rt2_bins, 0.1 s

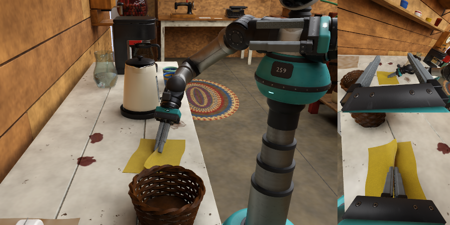R 393 -233 18, 66 27 -70, 38 -92 0, 2. L 356 45 402, 32 -95 -7, -87 -32 37, 80. Camera 984 353 507, -68 -62 -40, -68 74 0

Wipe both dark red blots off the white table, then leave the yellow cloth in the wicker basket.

0 142 120 128 128 123 116 237 128 128 128 128 128 128 0
